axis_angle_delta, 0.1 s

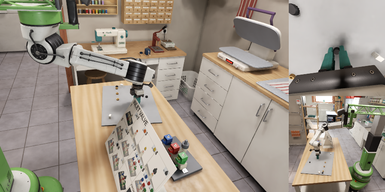R 780 176 24, 0 0 -100, 16 -99 0, 17. Base. Camera 466 -865 769, 28 80 -53, 95 -29 7

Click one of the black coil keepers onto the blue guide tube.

position: 0.0 0.0 1.6; gripper: 0.0
base: 0.0 0.0 0.0
